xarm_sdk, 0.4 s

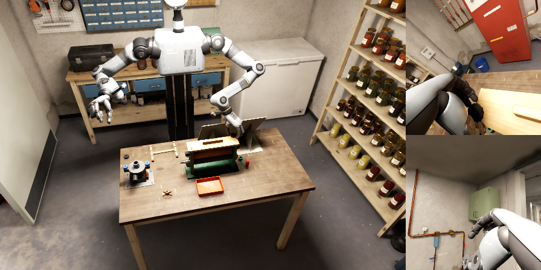R 592 -420 557, 81 14 -57, 51 -63 59, 19, tips 16 22 123, 26 70 125, 6 44 75, -13 40 67. L 475 235 253, 0 1 -100, -69 -72 -1, 41, tips 17 -18 124, 26 -75 124, 6 -76 125, -13 -40 67. Base. Camera 1579 -204 1288, -73 17 -66, 22 98 1
right.set_servo_cartesian([592.1, -420.1, 557.3, 134.0, -35.6, 70.5])
right.set_gripper_position(166)
right.move_thumb(16.5, 21.9, 123.1)
right.move_index(25.7, 70.5, 125.1)
right.move_middle(5.6, 43.9, 75.0)
right.move_ring(-13.1, 40.3, 66.7)
left.set_servo_cartesian([474.8, 235.4, 253.3, -179.7, 0.2, -43.7])
left.set_gripper_position(360)
left.move_thumb(16.6, -18.2, 123.7)
left.move_index(26.1, -75.3, 124.4)
left.move_middle(5.6, -75.5, 124.9)
left.move_ring(-13.1, -40.4, 66.7)
base.move(0.0, 0.0, 0.0)

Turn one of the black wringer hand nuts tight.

right.set_servo_cartesian([593.1, -420.7, 557.1, 134.0, -35.5, 70.4])
right.set_gripper_position(165)
right.move_thumb(16.6, 22.0, 123.1)
right.move_index(25.8, 70.5, 125.1)
right.move_middle(5.6, 44.0, 75.0)
right.move_ring(-13.3, 40.3, 66.0)
left.set_servo_cartesian([475.6, 234.8, 253.3, -179.8, 0.5, -45.5])
left.set_gripper_position(241)
left.move_thumb(16.7, -25.9, 123.8)
left.move_index(25.9, -69.0, 125.4)
left.move_middle(5.6, -66.3, 125.0)
left.move_ring(-13.2, -40.4, 66.2)
base.move(0.1, 0.0, 0.0)
